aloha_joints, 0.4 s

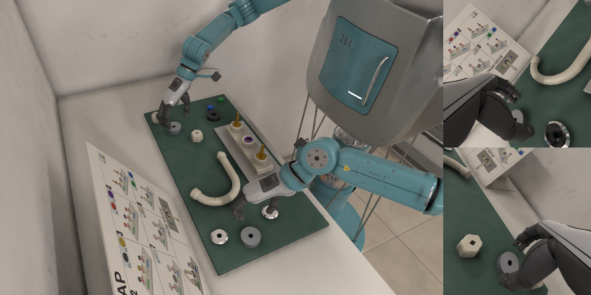R joints 44 45 -55 91 43 -50 22, 538 -243 855, 0 0 -100, 94 34 0, 58, tips 15 11 124, 24 84 126, 6 84 125. L joints 50 45 -71 107 28 -59 52, 485 166 863, 0 -1 -100, -96 27 0, 56, tips 15 -13 125, 24 -85 125, 6 -83 125. Torso joints 357. Base. Camera 754 497 1480, -33 -64 -70, -90 43 3
[0.878, 0.779, -1.247, 1.866, 0.493, -1.031, 0.909, 0.58, 0.015, -0.013, 0.125, 0.024, -0.085, 0.125, 0.006, -0.083, 0.125, 0.763, 0.786, -0.954, 1.593, 0.753, -0.880, 0.383, 0.61, 0.015, 0.011, 0.124, 0.024, 0.084, 0.126, 0.006, 0.084, 0.125, 0.357, 0.000, 0.000, 0.000]

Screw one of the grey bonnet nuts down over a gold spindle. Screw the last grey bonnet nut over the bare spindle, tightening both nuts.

[0.838, 0.733, -1.191, 1.751, 0.399, -1.109, 1.077, 0.61, 0.015, -0.010, 0.125, 0.024, -0.083, 0.125, 0.006, -0.083, 0.125, 0.771, 0.766, -0.959, 1.526, 0.772, -0.845, 0.340, 0.61, 0.015, 0.010, 0.124, 0.024, 0.084, 0.126, 0.006, 0.084, 0.125, 0.357, 0.000, 0.000, 0.000]
